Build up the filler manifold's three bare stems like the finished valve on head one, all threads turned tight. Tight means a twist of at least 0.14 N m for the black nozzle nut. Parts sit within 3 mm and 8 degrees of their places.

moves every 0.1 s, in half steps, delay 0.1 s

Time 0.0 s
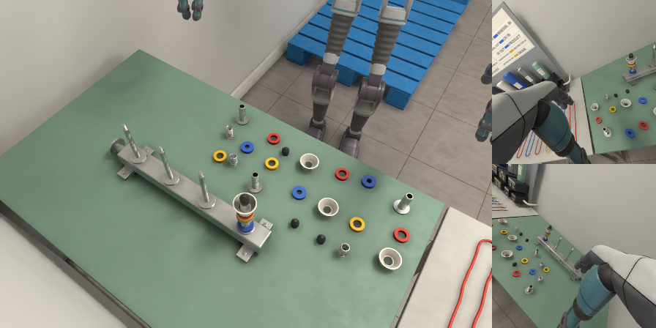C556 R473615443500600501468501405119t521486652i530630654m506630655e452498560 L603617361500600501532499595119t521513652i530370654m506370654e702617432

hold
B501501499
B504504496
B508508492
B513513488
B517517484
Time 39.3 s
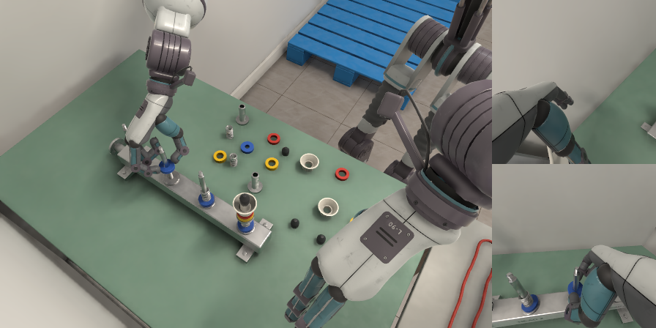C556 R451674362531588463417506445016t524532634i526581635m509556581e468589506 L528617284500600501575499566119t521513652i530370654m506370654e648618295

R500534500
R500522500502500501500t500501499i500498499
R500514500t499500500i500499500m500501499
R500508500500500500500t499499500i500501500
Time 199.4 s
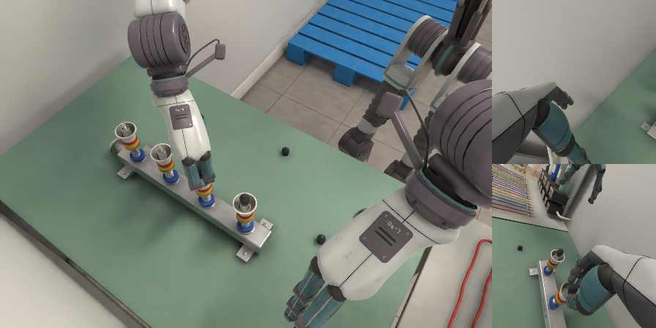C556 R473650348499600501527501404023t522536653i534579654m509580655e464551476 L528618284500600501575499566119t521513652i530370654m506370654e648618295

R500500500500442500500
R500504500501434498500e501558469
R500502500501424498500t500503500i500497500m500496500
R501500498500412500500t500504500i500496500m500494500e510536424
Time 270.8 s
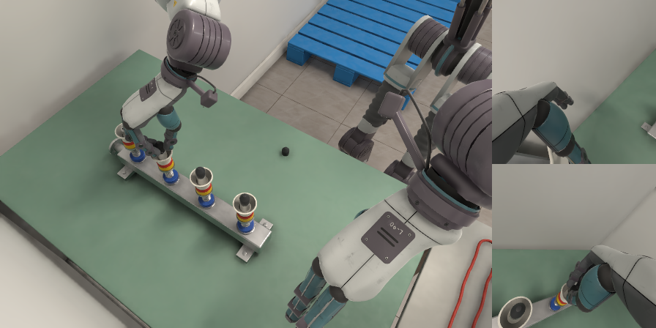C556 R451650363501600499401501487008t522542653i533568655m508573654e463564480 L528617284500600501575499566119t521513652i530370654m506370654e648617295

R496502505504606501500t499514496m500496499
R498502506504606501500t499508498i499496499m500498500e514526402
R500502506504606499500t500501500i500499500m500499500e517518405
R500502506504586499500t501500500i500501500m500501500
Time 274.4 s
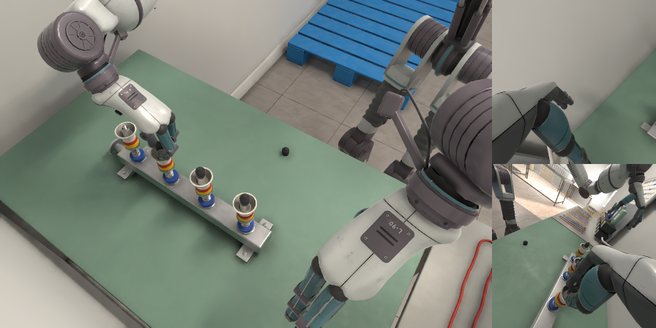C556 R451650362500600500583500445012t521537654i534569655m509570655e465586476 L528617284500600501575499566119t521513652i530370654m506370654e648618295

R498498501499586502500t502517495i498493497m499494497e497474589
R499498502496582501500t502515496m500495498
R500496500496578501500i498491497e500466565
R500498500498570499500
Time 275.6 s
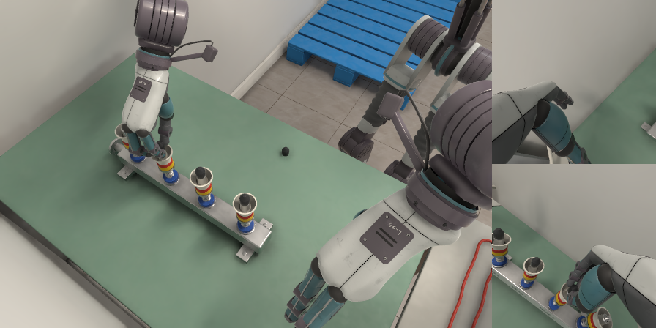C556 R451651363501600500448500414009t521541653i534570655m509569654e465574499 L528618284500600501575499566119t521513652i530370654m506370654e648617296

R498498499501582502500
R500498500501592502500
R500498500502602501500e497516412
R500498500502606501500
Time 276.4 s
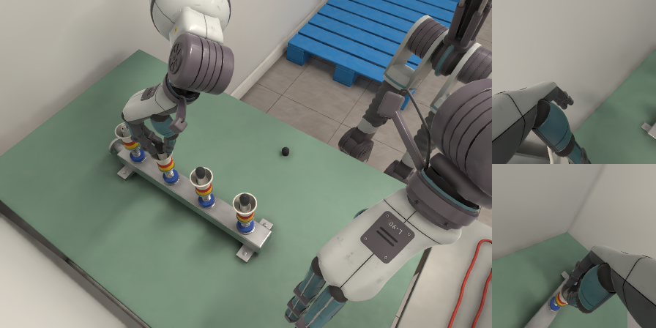C556 R451651363501600498408501539009t521540653i534569655m509569654e465581470 L528617284500600501575499566119t521513652i530370654m506370654e648617295

R502498501504596499500t500499500i500501500m500501500e514448404
R502496501504558499500
R500498500504510499500t501500500i500501500m500501500
R499498502502454499500t501499500i500501500e493478523
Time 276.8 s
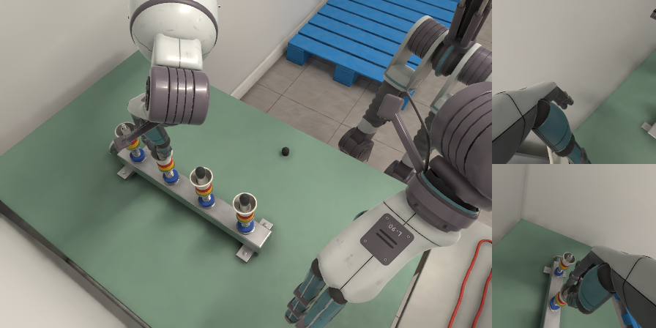C556 R451651363500600499441501581012t520538653i534571655m509571654e468574453 L528618283500600501575499566119t521513652i530370654m506370654e648618295

R499498502502414499500t501497500i500504500m500503500
R499496502500398500500t500494500i499508500m500509500e483462578
R500502500500396500500t500495500i499508500m500509500
R500500500500394500500t500499500i500505500m500505500e487474600
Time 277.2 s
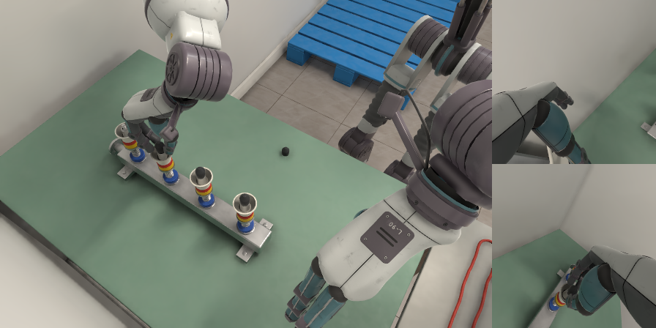C556 R450650363500600501409500541019t521535653i534575655m509574654e465568462 L528617284500600501575499566119t521513652i530370654m506370654e648617296

R500500500498394499500t501502500
R500500500499394498500t500504500e496486605
R499500502499398498500t500503500
R499500502498408499500e504488578
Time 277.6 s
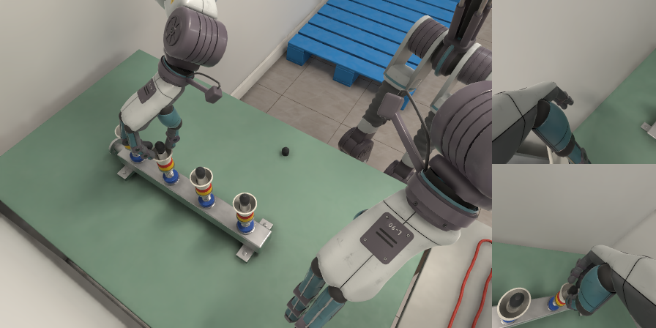C556 R451651363500600502411501455024t521536653i534580655m509580654e463564483 L528618284500600501575499566119t521513652i530370654m506370654e648618295

R499500502496418499500
R498500499497426497500
R498504499499436496500e501488523
R498500499499444498500
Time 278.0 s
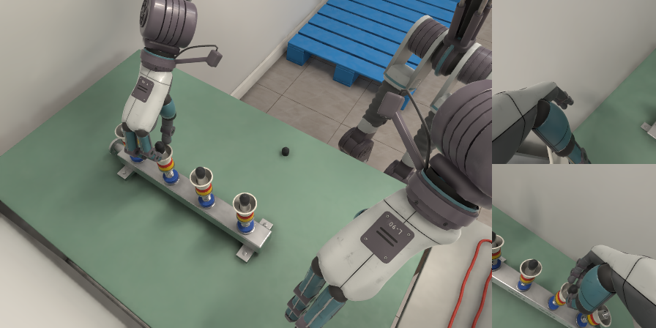C556 R451651363499600501451501413023t521537653i534580655m509580654e464562495 L528618284500600501575499566119t521513652i530370654m506370654e648617296

R498498499499448498500
R498500499499450498500
R500500500501450498500
R500502500501448498500e499540496
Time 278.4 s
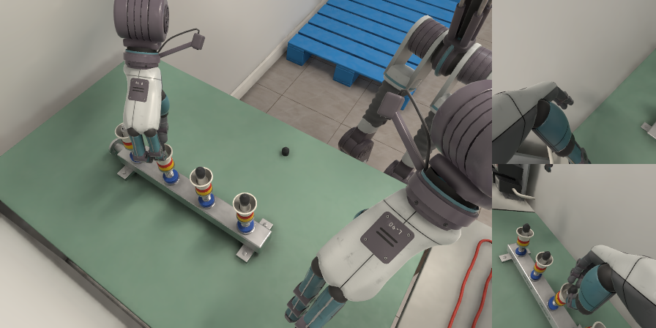C556 R451650363499600501488500401023t521537653i534580655m509580654e464560496 L528617284500600501575499566119t521513652i530370654m506370654e648618295

R501500498499448498500e501566496
R500502500501444498500e501584488
R500502500501432498500e505592470
R500504500501424498500t500501500i500498500e506594450
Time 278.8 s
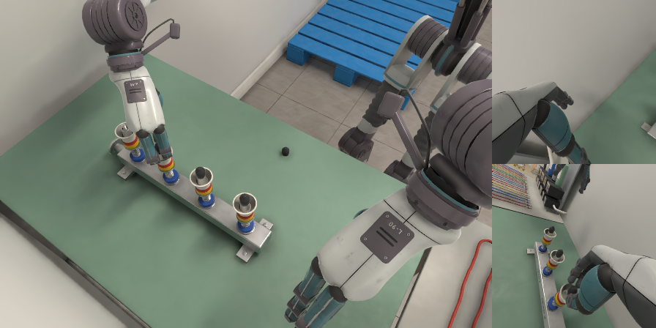C556 R451650363499600500530501404023t521537653i534580655m509580654e464572495 L528618284500600501575499566119t521513652i530370654m506370654e648617295

R501500496501416498500t500504500i500495500m500497501
R502504499502408499500t500505500i500494500m500496501
R501500496502428499500t500505500i500494500m500495500
R501500496502466499500t500499500i500494500m500494500
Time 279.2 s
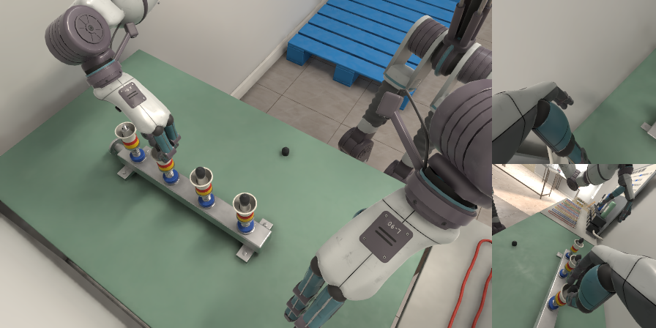C556 R451650363500600498580499440016t522539654i534574655m509577655e465586481 L528617284500600501575499566119t521513652i530370654m506370654e648618295

Ri500494500m500494500
Ri500498500m500495500
Rm500494499
R500500500502526501500i499500499m500494499
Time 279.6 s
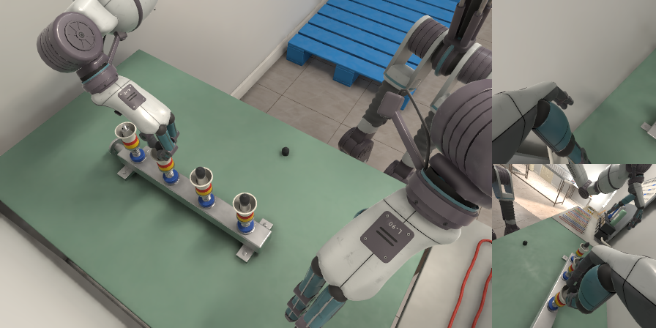C556 R451650362500600499585499447013t522537654i534570655m509570655e466587476 L528617284500600501575499566119t521513652i530370654m506370654e648618295

R498500499502566501500t500507499i499495499m500498499
R499500504499586502500t501513497i499493498m499499499e497474589
R501498504498582501500t502518495i498491497m499497498e493440579
R501498502498576501500m499495497e495420561
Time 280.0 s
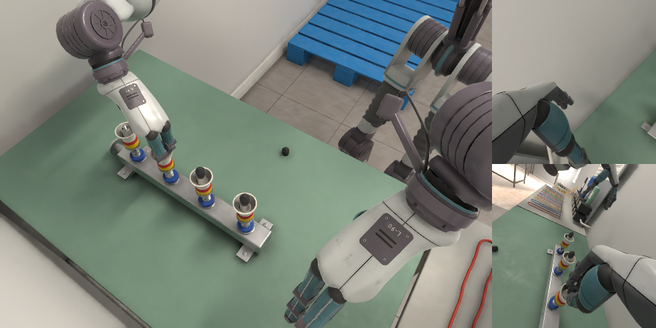C556 R451651362499600501552501415009t520539653i534570655m509568654e465585487 L528617284500600501575499566119t521513652i530370654m506370654e648618295

R499500502498570499500i498489497m500493497e497434547
R499496502496562499500
R501498502496556499500t504515496i498489496
R501498502498554501500e500462515
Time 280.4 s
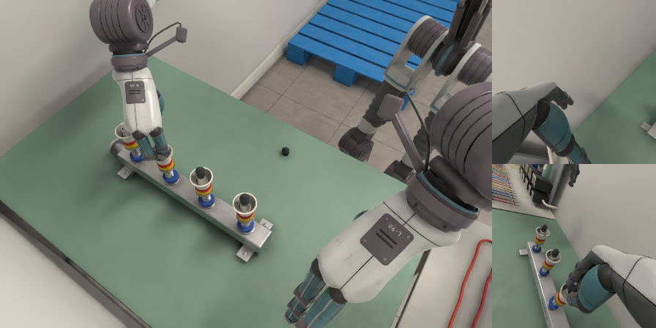C556 R451651363500600501505501400008t520540653i535569656m509568654e464572496 L528618283500600501575499566119t521513652i530370654m506370654e648618295

R501498502499556502500
R501498502500556500500e500478500
R501498502500558500500
R502498501499560502500
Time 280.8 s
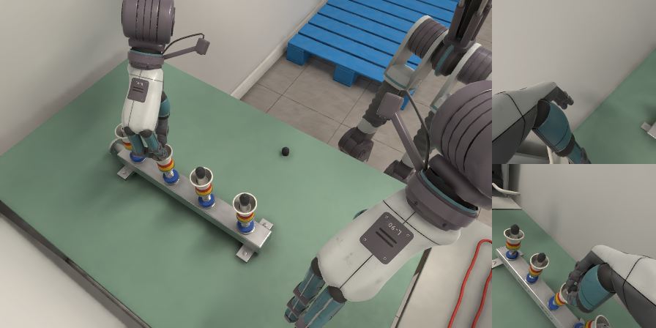C556 R451651363500600501470501405008t520540653i535569655m509568654e464566498 L528618284500600501575499566119t521513652i530370654m506370654e648618295

R502498501499568502500
R502498501500576500500t505515496i497489496m499494497e496510463
R502498501500586500500
R502498501501596502500e497510426
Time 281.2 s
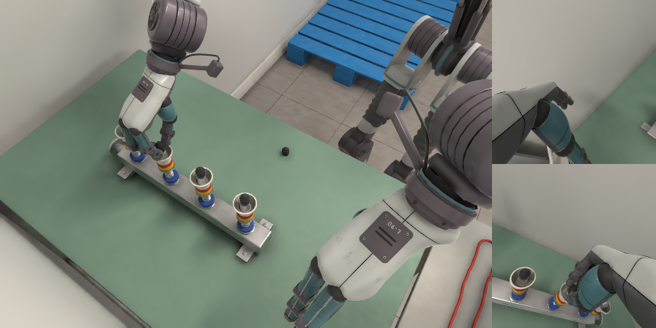C556 R450651363501600500423501436008t521540653i535569655m509567654e464568494 L528617284500600501575499566119t521513652i530370654m506370654e648618295

R502498501501604502500
R501498498501606502500e502514394
R501498498502606501500
R501498498504606501500e511522391
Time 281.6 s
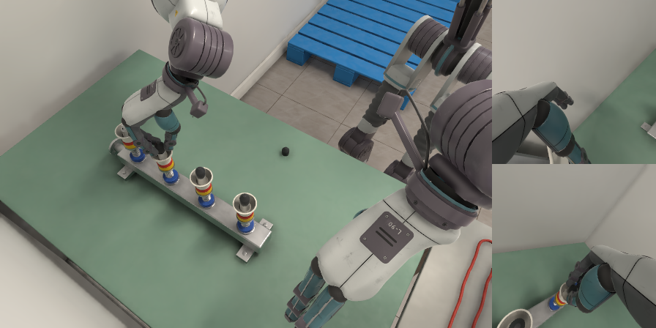C556 R451651364501600499400501506008t521540653i535569655m509566654e464571477 L528618284500600501575499566119t521513652i530370654m506370654e648617295

R502500499504608501500t503509498i498494498m500498499e515504392
R501498498504608501500t500501500i500499500m500499500e520486397
R501498498504586501500t500499500i500501500m500501500
R500498500502544501500
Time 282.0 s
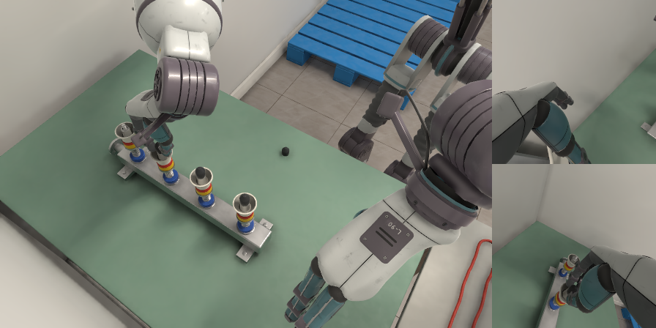C556 R451651363501600499433501574010t520538654i535570656m509568654e466573456 L528617284500600501575499566119t521513652i530370654m506370654e648618295

R500500500502492501500t501500500i500501500m500500499e498492499
R498498499502440501500t501499500i500501500m500501500e490470535
R498498499502408501500t501496500i500505500m500504500
R498498499500398500500t501494499i499511499m500512499e484464585
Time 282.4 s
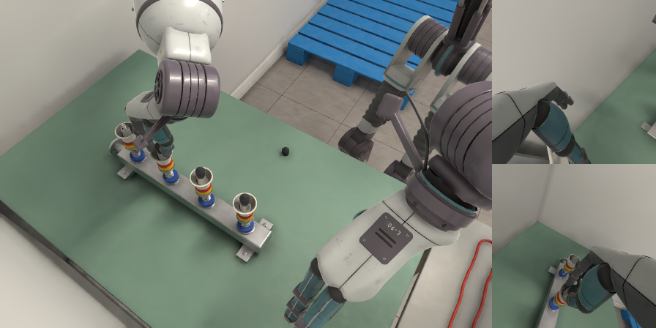C556 R451651363500600500421500561013t521537654i535571656m509569654e467571455 L528617284500600501575499566119t521513652i530370654m506370654e648618295

R500502500498396499500t500496499i499508499m500513499
R498500499498394499500t500499500m500507501e488476605
R498500501498394499500t500502500m500501501
R499498502498394499500t500503500i500499500e499486604
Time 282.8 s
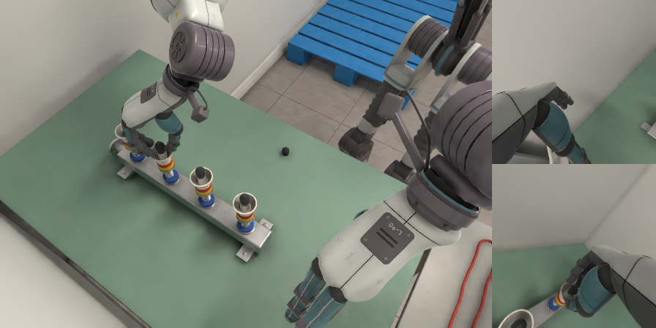C556 R450651363500600502401500487027t521533653i534580655m509581654e464565474 L528618284500600501575499566119t521513652i530370654m506370654e648617296

R501500502498400499500t500503500
R500498500496412499500e504488572
R500502500497420497500
R498500499499430498500
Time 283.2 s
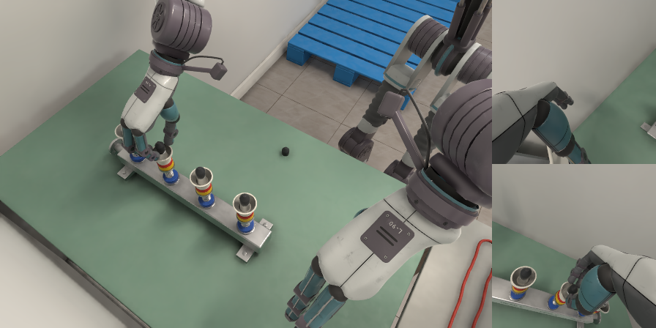C556 R451651363499600502433500426023t521536653i534579655m509580654e464562491 L528618284500600501575499566119t521513652i530370654m506370654e648617296

R498500499499440498500
R498498499499446498500e502486509
R498498499499448498500
R498500499499450498500
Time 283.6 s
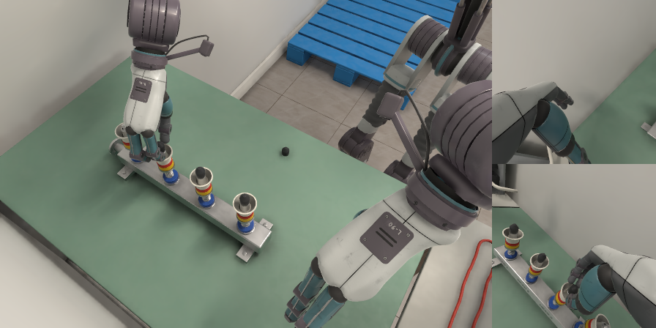C556 R451651363498600501473501404023t521536653i534579655m509580654e464559496 L528617284500600501575499566119t521513652i530370654m506370654e648617295

R498502499499450496500
R499500498499450498500e499550498
R499500498501450498500e499572496
R500502500501442498500e502586486
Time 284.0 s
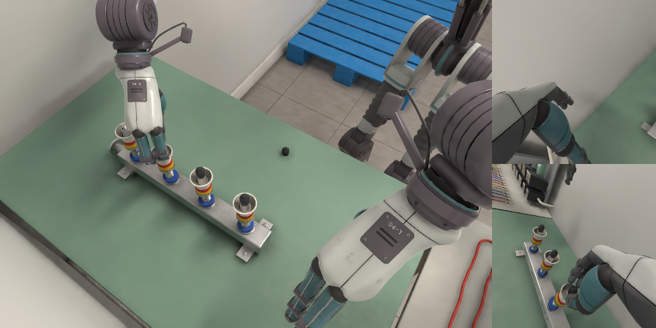C556 R451650363499600500506500400023t521536653i534579655m509580654e464564496 L528617284500600501575499566119t521513652i530370654m506370654e648617296

R500502500501432498500e505594468
R501502498501424498500t500501500i500499500m500499500e507592446
R502504499502414499500t500505500i500495500m500495500
R501502498502408499500
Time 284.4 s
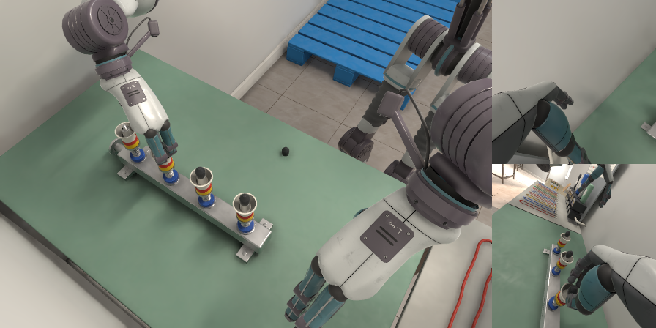C556 R451651363499600499559500419022t521537653i534579655m509579654e465583490 L528617284500600501575499566119t521513652i530370654m506370654e648617295

R501498496502434501500t500505500i500495500m500495500
R503502497502472499500t500499500i500495500m500495500
Ri500495500m500495500
Ri500495500m500495500
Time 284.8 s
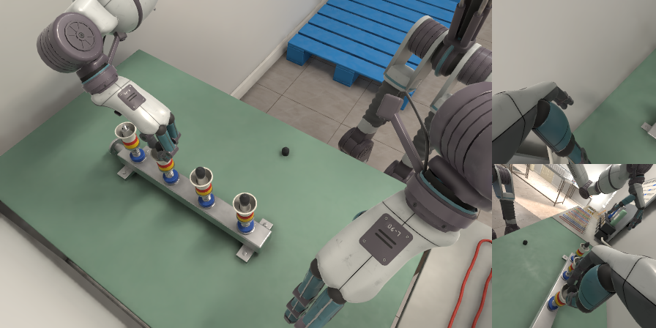C556 R451651362500600499585499447015t522538654i534573655m509574654e466587476 L528618283500600501575499566119t521513652i530370654m506370654e648618295

Ri500494500m500495500
Ri499500500m500495500
Rt500504499i499498499m500499499
R498504499t500510497i499496498m500499498
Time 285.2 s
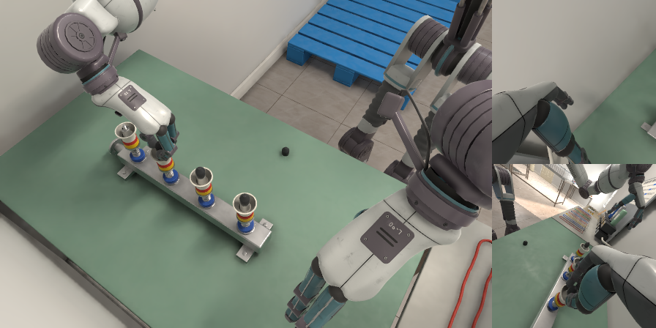C556 R451650362500600500585500447012t522536654i534569655m509568655e466587475 L528617284500600501575499566119t521513652i530370654m506370654e648618295

Rt501515496i499493497m500497497
Rt501513497i499493498m500496498
hold
Rt501513497i498492498
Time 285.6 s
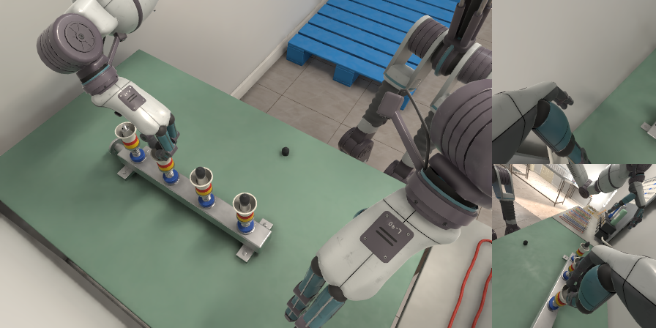C556 R451651362500600500585500447009t522539653i534569655m509568654e466587475 L528617284500600501575499566119t521513652i530370654m506370654e648618295

R501500498499516502500t501515496i498491497m499495498
R498500499499554502500
R498500499500582500500e496480584
R500498500498584499500m500497499e493446579
